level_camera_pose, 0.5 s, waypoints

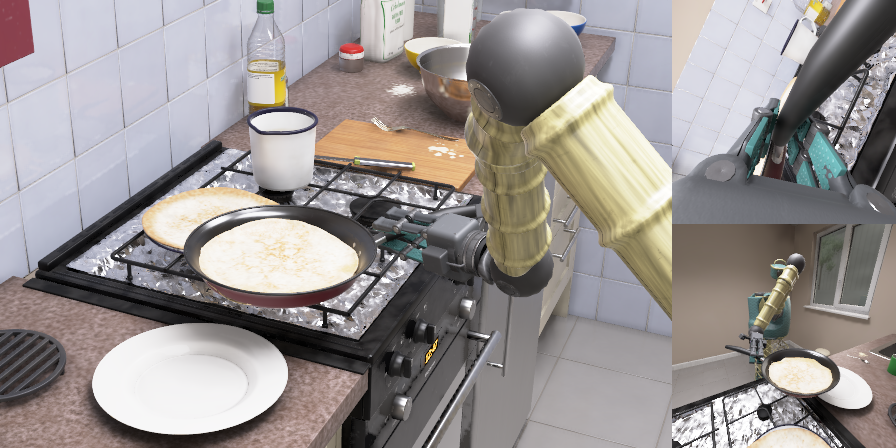R 95 763 1503, -72 12 68, 23 97 7, 22. Camera 904, 0 45 89, 100 -1 0
R524691626428512568523597507022

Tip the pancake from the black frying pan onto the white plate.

R511683603432517572533594509000
